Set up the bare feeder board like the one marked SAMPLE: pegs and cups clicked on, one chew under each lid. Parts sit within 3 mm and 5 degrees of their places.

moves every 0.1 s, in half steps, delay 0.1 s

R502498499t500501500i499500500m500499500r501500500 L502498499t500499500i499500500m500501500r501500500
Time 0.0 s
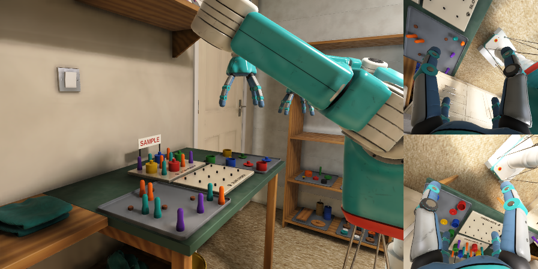C509 R598523533500600500427500432126t500427623i572500623m500572623r428500623e669480529 L527510445500600500573500568126t500573623i573500623m500427623r427500623e510469375

Rt500509500i491500500m500491500r509500500 L492502496500496500500t500491500i491500500m500509500r509500500
Rt500512500i488500500m500488500r512500500 L475512495500488500500t500488500i488500500m500512500r512500500
Rt500511500i489500500m500489500r511500500 L455528491500480500500t500489500i489500500m500511500r511500500
Rt500508499i490500499m500490499r510500499 L440544488500474500500t500491500i489500500m500511500r511500500
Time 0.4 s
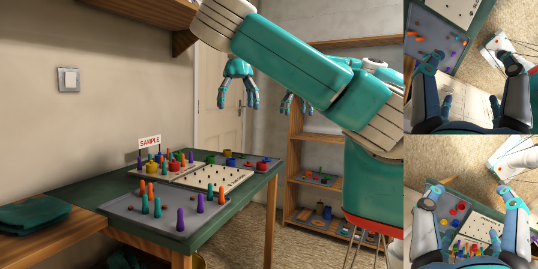C509 R598523533500600500427500432110t500438623i561500624m500561624r439500624e669480529 L522513444501600500567500574110t500562623i562500623m500438624r438500623e508471374

Rt500506500i490500500m500490500r510500500 L432556487500470500500t500494500i489500500m500511500r511500500
R502496499t500505500i489500500m500489500r511500500 L429562487501468502500t500495500i489500500m500511500r511500500
Rt500506500i488500500m500488500r512500500 L429566487501470502500t500495500i489500500m500511500r511500500
Rt500507500i489500500m500489500r511500500 L429568487500470500500t500494500i489500500m500511500r511500500
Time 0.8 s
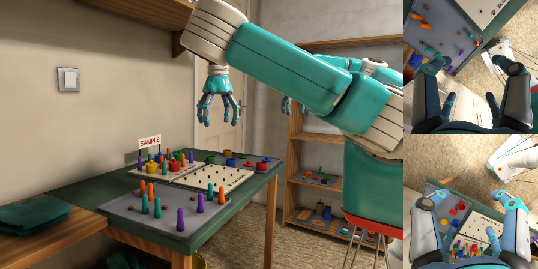C509 R598523533500600500427500432091t500445623i550500623m500550623r450500623e669480529 L506527441500600500549500587091t500555624i550500623m500450623r450500623e504478369

Rt500508500i489500500m500489500r511500500 L429568487500468500500t500493500i489500500m500511500r511500500
Rt500508500i495500500m500495500r505500500 L429568487501468502500t500492500i488500500m500512500r512500500e488526489
Rt500508500i495500500m500495500r505500500 L430568486501470502500t500491500i488500500m500512500r512500500
Rt500508500 L430566486500470500500t500491500i488500500m500512500r512500500
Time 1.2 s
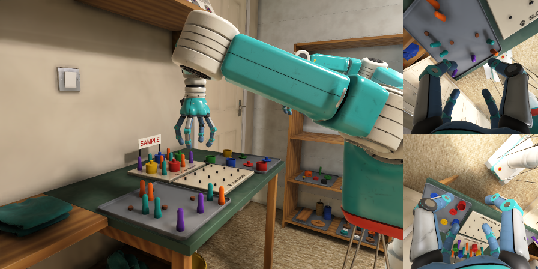C509 R598523533500600500427500432074t500454623i541500623m500541623r459500623e669480529 L493540439500600500530500595072t500547624i539500624m500461624r461500624e502483367

Rt500503499i490500498m500490498r510500498 L429568487500468500500t500489500i487500500m500513500r513500500
Rt500517496i472500491m500472491r528500491 L427568488501470502500t500488500i492500500m500508500r508500500
Rt500506499i492500498m500492498r508500498 L429568487501470502500t500487500i494500500m500506500r506500500
Rt500500501i508500502m500507502r493500502 L427566486501470502500t500487499i496500499m500504499r504500499
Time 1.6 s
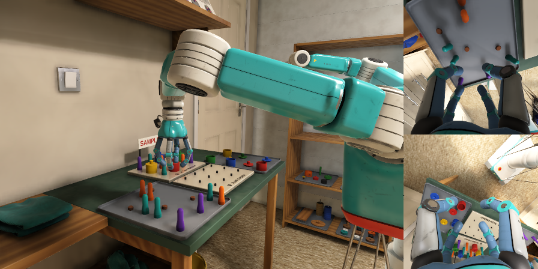C509 R598523533500600500427500432047t500465622i525500620m500525620r475500620e669480529 L477556437500600500508500600047t500534624i526500624m500474624r474500624e499490368

Ri516500504m500516504r484500504 L433558489500470500500t500494498i489500497m500511497r511500497
L441548489500470500500t500482492i471500485m500529485r529500485
L454536492501472502500t500495498i492500497m500508497r508500497
L467522492501480502500t500484494i482500490m500518490r518500490
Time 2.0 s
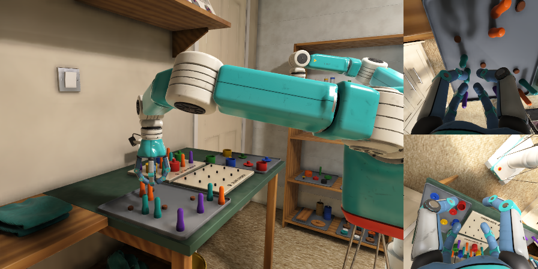C509 R598523533500600500427500432062t500462623i537500623m500537623r463500623e669480529 L463568434501600500485500599015t500519620i510500618m500490618r490500618e498498372

L480512496500488500500t500506505i515500507m500485507r485500507
L493506498498494501500t500507504m500486506
hold
Lt500504501
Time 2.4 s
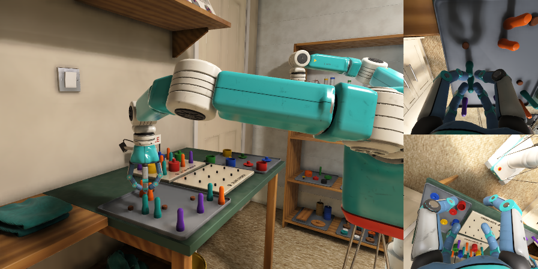C509 R598523533500600500427500432064t500461623i538500623m500538623r462500623e669480529 L459571434500600499477501597025t500520623i518500622m500482622r483500622e497501374

hold
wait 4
R503494497 L503494497
hold
hold
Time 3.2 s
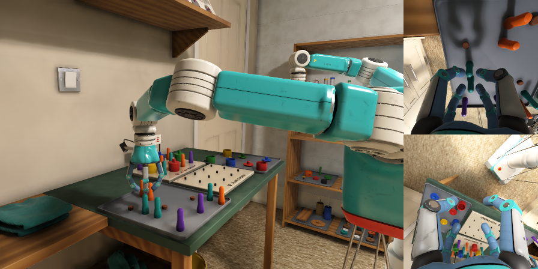C509 R598523533501600500427500432064t500461623i538500623m500538623r462500623e669480529 L460571434500600499477501597031t500522623i522500623m500478623r478500623e497501374

hold
hold
L499508496503498500500
L498520494
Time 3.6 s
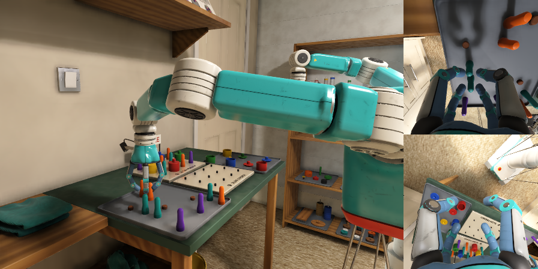C509 R598523533500600500427500432064t500461623i538500623m500538623r462500623e669480529 L460572433500600500477500597031t500522623i522500623m500478623r478500623e497501373

L498532494
L500536497t500496500i496500500m500504500r504500500
L502530499i495500500m500505500r505500500
L502518499t500496500i495500500r505500500
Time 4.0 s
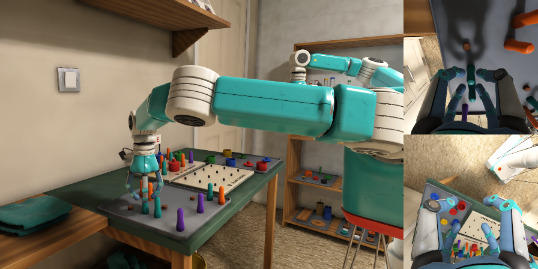C509 R598523533500600500427500432064t500461623i538500623m500538623r462500623e669480529 L459579433500600501476499597027t500520623i520500623m500480623r480500623e497505374

L502506499t500496500i495500500m500505500r505500500
Lt500496500i495500500m500505500r505500500
Lt500496500i495500500m500505500r505500500
L502498499t500496500i494500500m500505500r506500500
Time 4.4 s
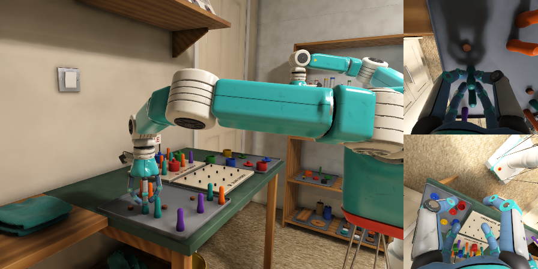C509 R598523533500600500427500432064t500461623i538500623m500538623r462500623e669480529 L459580433500600501476499597017t500515623i515500623m500485623r485500623e497505374

Lt500496500i494500500m500505500r506500500
Li499500499m500505500r501500499
Lt500493496i488500493m500511494r512500493
L502494499t500479485i468500475m500530476r532500475
L503478500t500468472i457500454m500541454r543500454
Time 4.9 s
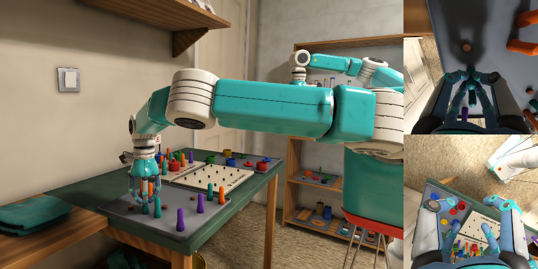C509 R598523533500600500427500432064t500461623i538500623m500538623r462500623e669480529 L459580433500600501476499597011t500513623i512500623m500488623r488500623e497505374

L507460505500498500500t500466469i456500448m500542449r544500448e503476503
L528456524500492500500i457500449m500542450r543500449
L550462547500486500500t500468470m500542451
R502498499 L567470561500482500500r543500450
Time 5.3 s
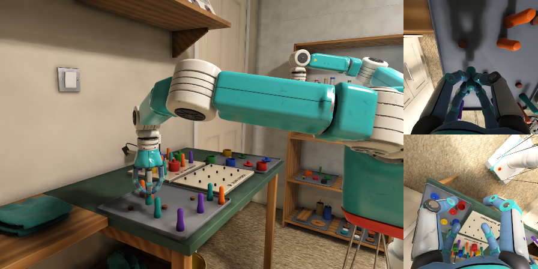C509 R598523533500600500427500432064t500461623i538500623m500538623r462500623e669480529 L463573436500600501473499596008t500511622i511500622m500489622r489500622e497501374

L573474567500478500500
L573478567500476500500
L574480569500476500500
L574482569500476500500
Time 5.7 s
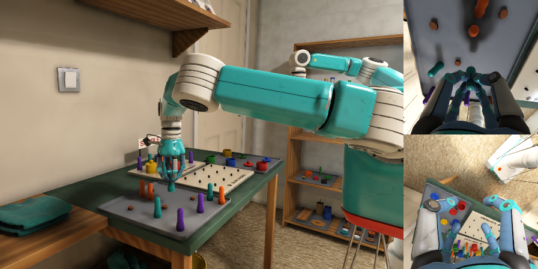C509 R598523533501600500427500432064t500461623i538500623m500538623r462500623e669480529 L480568452500600500456500590008t500511621i511500622m500489622r489500622e500497385

L574484569502474499500
L574484569502474499500e526484559
L575486567500476500500e532484565
L575486570500476500500e534492565
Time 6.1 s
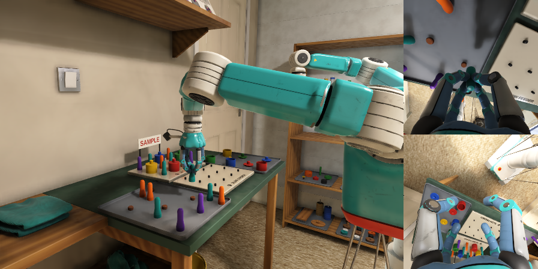C509 R598523533501600500427500432064t500461623i538500623m500538623r462500623e669480529 L494566466500600501441500581008t500511621i511500622m500489622r489500622e504495394

L573490567500476500500e535502562
L565492558500476500500
L554496548500476500500
L537502534503480500500
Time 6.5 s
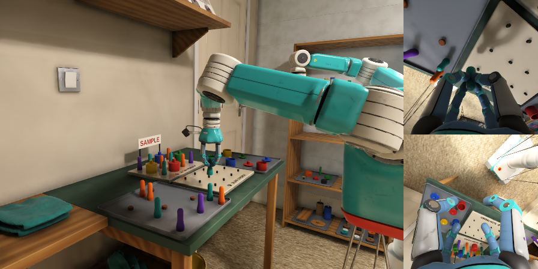C509 R598523533501600500427500432064t500461623i538500623m500538623r462500623e669480529 L510565480500600500426500568008t500511621i511500622m500489622r489500622e513495410

L521508519503486500500
L509508508
L503504500500498500500
hold
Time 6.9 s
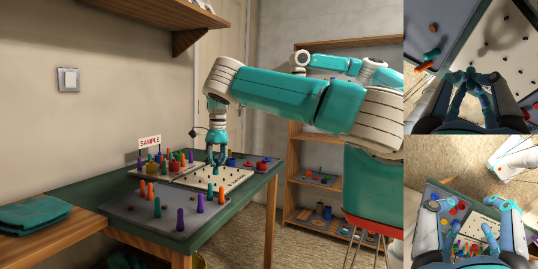C509 R598523533500600500427500432064t500461623i538500623m500538623r462500623e669480529 L513567483500600501422499563008t500511621i511500622m500489622r489500622e515496412

L500498497
hold
L502498499
L502500499
L500510500497500500500
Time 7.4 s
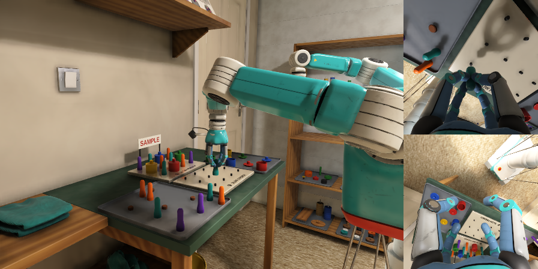C509 R598523533500600500427500432064t500461623i538500623m500538623r462500623e669480529 L512567483500600501422499563008t500511621i511500622m500489622r489500622e515496412

L498522501
L500528500497500500500
L499526498
L500520497
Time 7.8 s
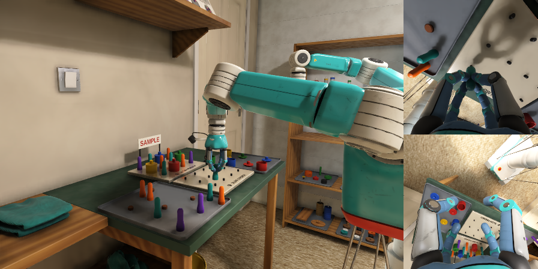C509 R598523533500600500427500432064t500461623i538500623m500538623r462500623e669480529 L512573483500600499422501563008t500511621i511500622m500489622r489500622e515500414

L502514499
L503512500
L502514499
L502518499
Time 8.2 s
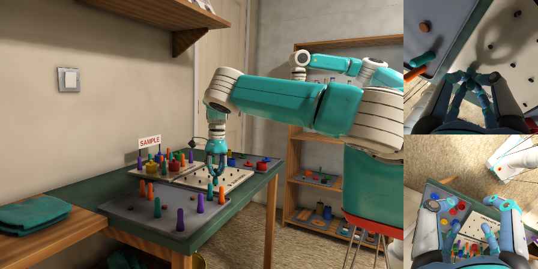C509 R598523533500600500427500432064t500461623i538500623m500538623r462500623e669480529 L512576483500600499422500563008t500511621i511500622m500489622r489500622e515501414

L500524497
L500530497
L499532496
hold
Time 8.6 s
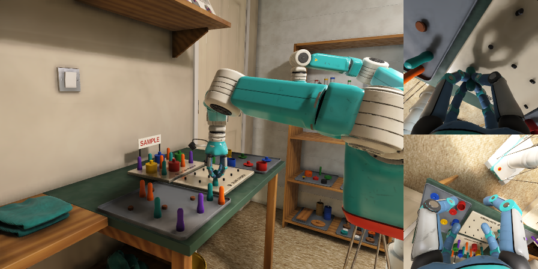C509 R598522533500600500427500432064t500461623i538500623m500538623r462500623e669480529 L512578483499600499422500563008t500511621i511500622m500489622r489500622e515502415

hold
L502506499
L502492499
L502490499499500498500
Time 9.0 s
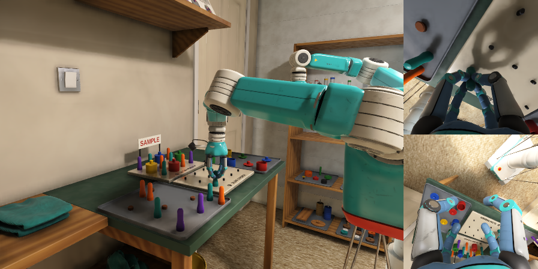C509 R598523533501600500427500432064t500461623i538500623m500538623r462500623e669480529 L512578483500600499422501563008t500511621i511500622m500489622r489500622e515502415

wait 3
L502492499t500474480i463500465m500536466r537500465
L502494499t500490494i484500491m500515491r516500491
Lt500501500i501500500m500499500r499500500
Lt500502500i502500500m500498500r498500500
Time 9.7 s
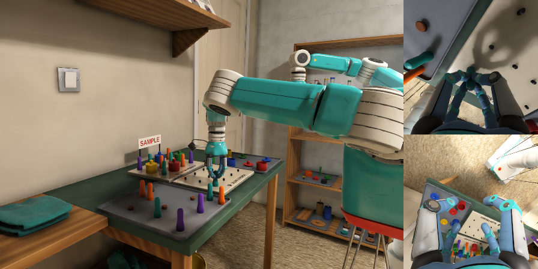C509 R598523533500600500427500432064t500461623i538500623m500538623r462500623e669480529 L512577483500600499422501563010t500512622i512500623m500489622r488500623e515502415

L502494499t500503500i502500500m500498500r498500500
L502490499t500499499i499500499m500501499r501500499
L502474499t500504499i504500499m500496499r496500499
L499458496t500504501i506500500m500494500r495500500
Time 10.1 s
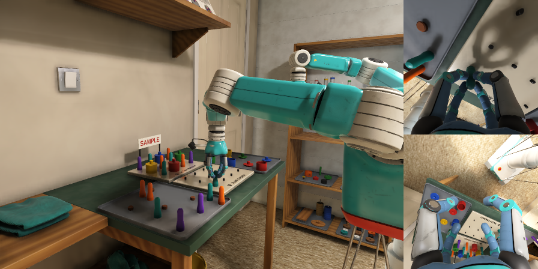C509 R598523533500600500427500432064t500461623i538500623m500538623r462500623e669480529 L512576483500600499422501563015t500515622i514500623m500486623r486500623e515501414

L487440485t500514501i515500500m500485500r485500500
L471432472t500521502i521500501m500479501r479500501
L447448453t500517501
L433472439i511500500
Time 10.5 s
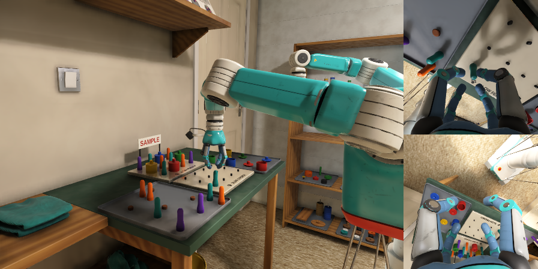C509 R598523533500600500427500432064t500461623i538500623m500538623r462500623e669480529 L508564480500600499422501563046t500531623i529500623m500471623r471500623e512494408

L434494438500502500500
L445504447
L459508461
L471506475501500502500
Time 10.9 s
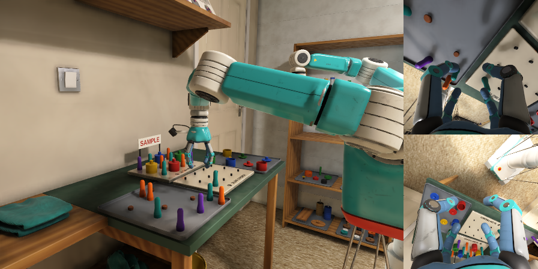C509 R598523533500600500427500432064t500461623i538500623m500538623r462500623e669480529 L496563469500600499423501563059t500537623i536500623m500464623r464500623e507494399

L484502485
L494498492
hold
hold
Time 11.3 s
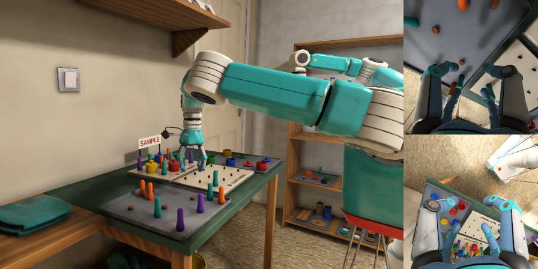C509 R598523533500600500427500432064t500461623i538500623m500538623r462500623e669480529 L491564465500600500423500563060t500537623i537500623m500463623r463500623e505495396

hold
B497500504
B488500517
R502496496 L503494495 B476499536
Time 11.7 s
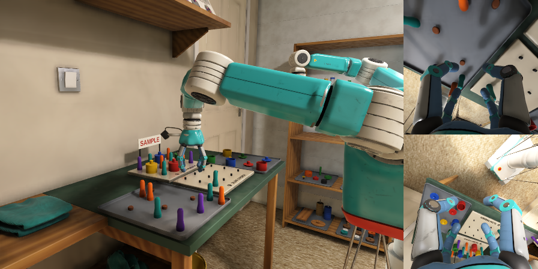C509 R597523532501600499428500431064t500461623i538500623m500538623r462500623e668480528 L491565462500600499422501562060t500537623i537500623m500463623r463500623e507495392

B465499552
R502494493 L502494493 B459501560
L502498499 B459502565
L500500500 B464503566
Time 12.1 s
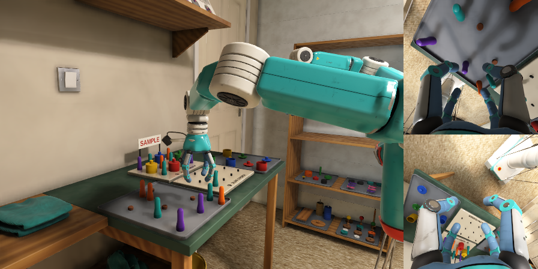C509 R594522517500600500436500423064t500461623i538500623m500538623r462500623e665480523 L497564436500600500415500553060t500537623i537500623m500463623r463500623e517494373

R497500500 B472505560
B484506547
B498507536
B511508528
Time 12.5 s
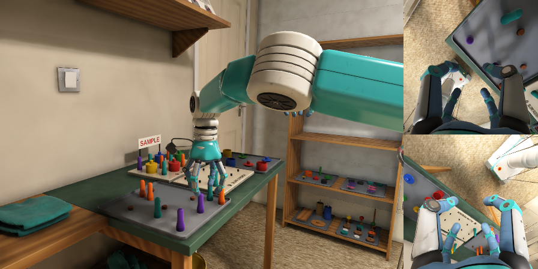C509 R586522504500600500446500416064t500461623i538500623m500538623r462500623e655480519 L501564411499600500409500542060t500537623i537500623m500463623r463500623e531494348

R497500503 B523509524
L498498504 B535509521
B545510523
L497500503 B553510533
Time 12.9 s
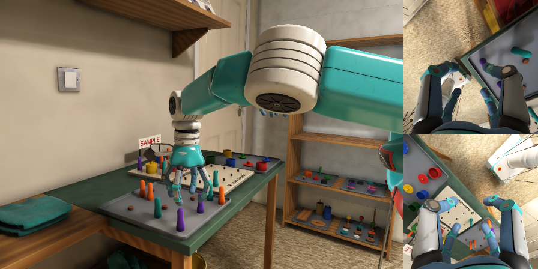C509 R564522502500600500456500410064t500461623i538500623m500538623r462500623e635480524 L489564401500600500405500531060t500537623i537500623m500463623r463500623e528495342

B560511540
B565513543
L500500500 B566514545
R499498498 B566515544
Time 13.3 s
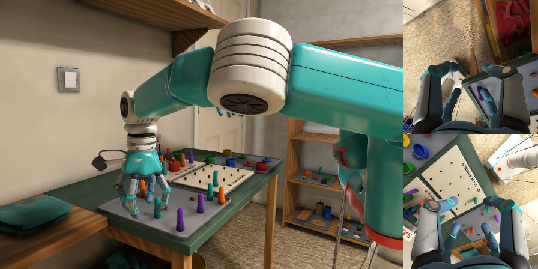C509 R515523496501600500476500403064t500461623i538500623m500538623r462500623e577480532 L463564381500600499401500511060t500537623i537500623m500463623r463500623e512495331

B563517539
L500496500 B558518532
B551519525
B543520515
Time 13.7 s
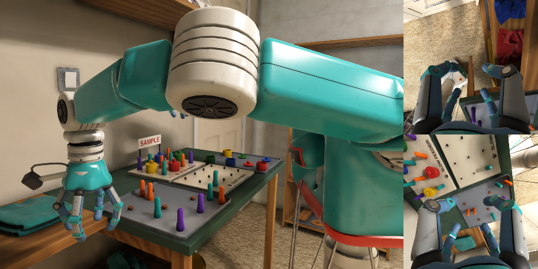C509 R481523485501600500491500400064t500461623i538500623m500538623r462500623e541480530 L447565364500600499400500496060t500537623i537500623m500463623r463500623e505495322

B532521504
R507496502 B521522491
L505494503
hold
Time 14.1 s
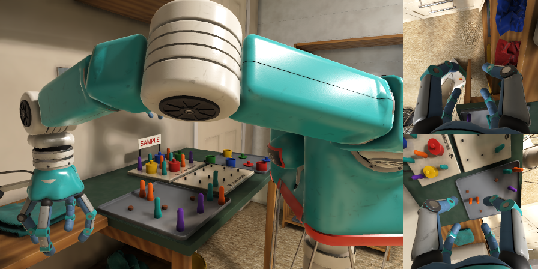C509 R467523481501600500495500400064t500461623i538500623m500538623r462500623e521480528 L438564358500600500400500491060t500537623i537500623m500463623r463500623e497494318

hold
hold
hold
hold
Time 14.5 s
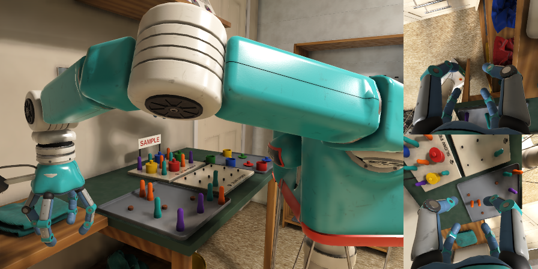C509 R469523483501600500493500400064t500461623i538500623m500538623r462500623e523480529 L437564361500600499400500493060t500537623i537500623m500463623r463500623e495495320

L503496500
hold
R502496499
hold
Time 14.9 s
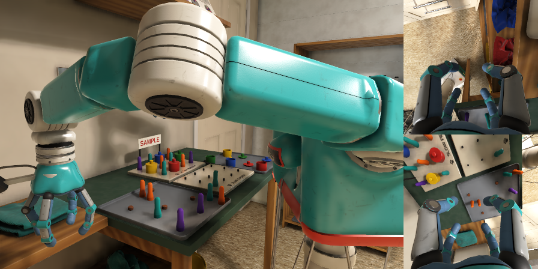C509 R469523483501600500493500400064t500461623i538500623m500538623r462500623e523480529 L438564361500600499400500493060t500537623i537500623m500463623r463500623e495495320

R508500506 B500500500
R518506519500496500500
R535514536500494500500
R544524555500492500500
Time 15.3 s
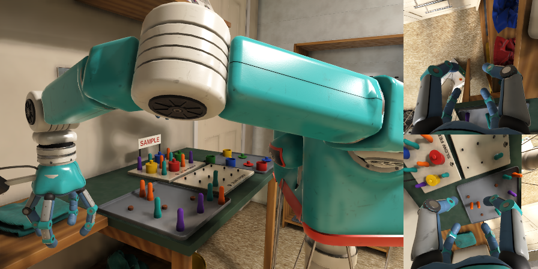C509 R473524487500600500495500400064t500461623i538500623m500538623r462500623e527481533 L439564361500600500400500493060t500537623i537500623m500463623r463500623e496495320

R551538567500492500500
R560542570500490500500 L501496502
R564544569500490500500
R561546569500490500500
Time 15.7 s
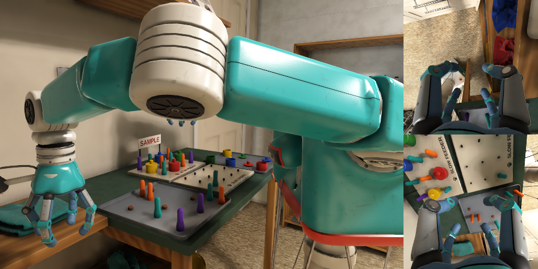C509 R483532500500600500502500400064t500461623i538500623m500538623r462500623e537484543 L438564361500600499400500493060t500537623i537500623m500463623r463500623e496495320

R560548570500492500500
R560548570500492500500
R560548570500490500500
R558550569500490500500
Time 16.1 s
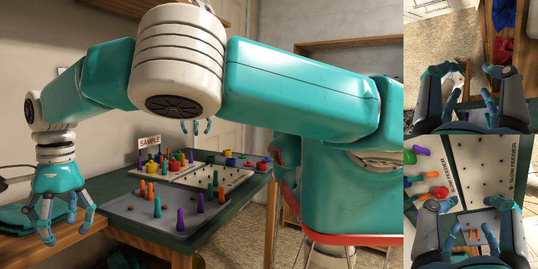C509 R497544517500600500509500400064t500461623i538500623m500538623r462500623e558489555 L438564361500600499400500493060t500537623i537500623m500463623r463500623e495495320

R558550569500490500500 L502498499
R557548567500490500500
R558548569500490500500
R558548569501490502500
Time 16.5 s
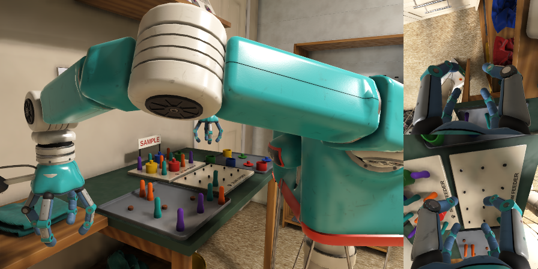C509 R509556531500600500516500401064t500461623i538500623m500538623r462500623e576490557 L438564361500600499400500493060t500537623i537500623m500463623r463500623e495495320

R560550570500490500500
R560548570500490500500
R560548570500492500500
R560546570503492500500e550500491
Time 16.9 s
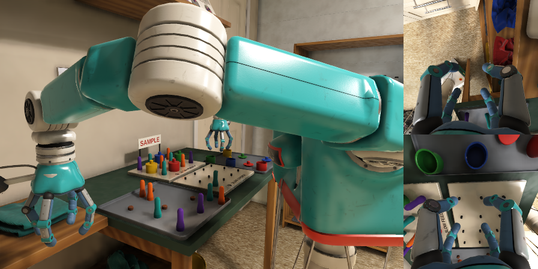C509 R522567546500600499523499403064t500461623i538500623m500538623r462500623e590489556 L438564361500600499400500493060t500537623i537500623m500463623r463500623e495495320

R557542567503490500500
R549534558500490500500
R542526546500492500500 L502498499
R530518532500494500500
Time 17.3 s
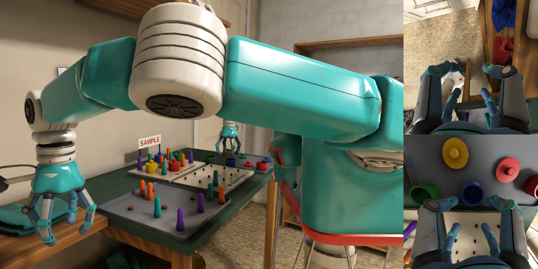C509 R532574557500600500529500404064t500461623i538500623m500538623r462500623e596489555 L438564361500600499400500493060t500537623i537500623m500463623r463500623e495495320

R518510521500496500500
R509506511500498500500
hold
hold
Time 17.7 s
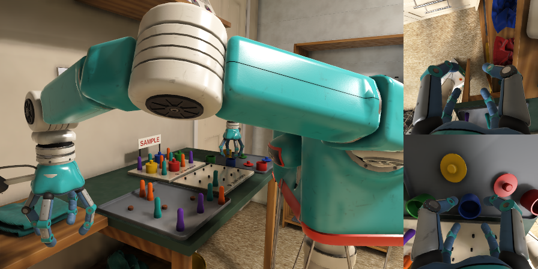C509 R535577561500600500532500405064t500461623i538500623m500538623r462500623e598489554 L438564361500600499400500493060t500537623i537500623m500463623r463500623e495495320

hold
hold
hold
R499498498
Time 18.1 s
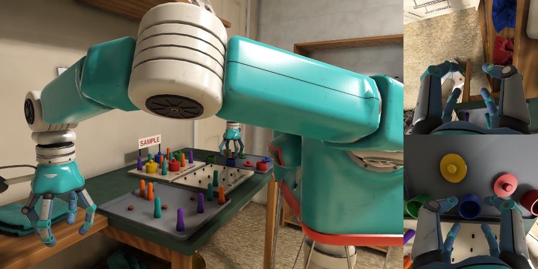C509 R535577561500600500532500405064t500461623i538500623m500538623r462500623e598489554 L438564361500600499400500493060t500537623i537500623m500463623r463500623e495495320

hold
hold
hold
R500508500
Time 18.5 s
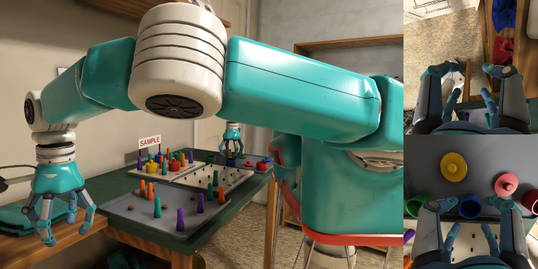C509 R535577561500600500532500405064t500461623i538500623m500538623r462500623e598489554 L438564361500600499400500493060t500537623i537500623m500463623r463500623e495495320

R497520500502498499500
R497530500
R499534498t500505500i496500500m500496500r504500500
R500528500i495500500m500495500r505500500
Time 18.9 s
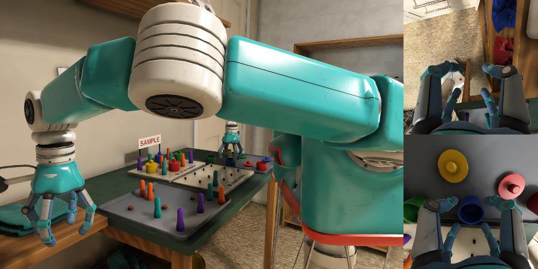C509 R534583561501600500532500405063t500462623i538500623m500538623r462500623e594490555 L438564361500600499400500493060t500537623i537500623m500463623r463500623e495495320

R500518500t500505500
R503508500t500506500i495500500m500495500r505500500
Rt500506500i495500500m500495500r505500500
Rt500506500i495500500m500495500r505500500
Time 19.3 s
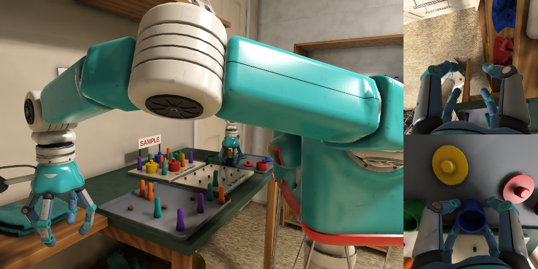C509 R534586561501600500533500405051t500468623i533500623m500533623r467500623e592490556 L438564361500600499400500493060t500537623i537500623m500463623r463500623e495495320

Rt500506500i495500500m500495500r505500500
R500498500t500503500i495500500m500495500r505500500
Rt500500499i501500500m500501500r505500500
Rt500510496i488500496m500488496r511500496
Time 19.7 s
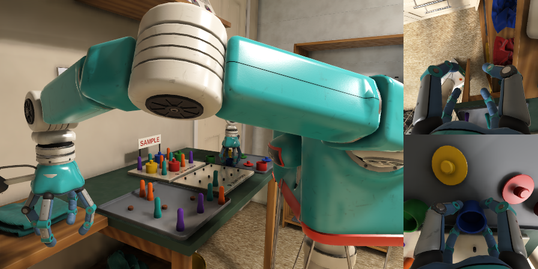C509 R534586561501600500533500405045t500472624i530500624m500530624r472500623e592490556 L438564361500600499400500493060t500537623i537500623m500463623r463500623e495495320

R502492499t500526487i467500482m500467482r532500482
R500476497t500537476i453500464m500453464r545500465
R494462492t500538472i451500458m500451458r547500459
R470460471i452500459m500452459r546500460
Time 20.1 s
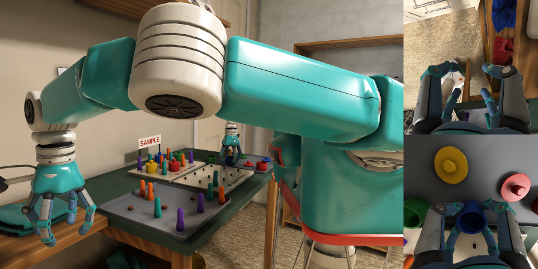C509 R533582560501600500533500405040t500475622i528500622m500528622r474500622e594489555 L438564361500600499400500493060t500537623i537500623m500463623r463500623e495495320

R446466446t500537473
R429472432
R425476427
R425480424
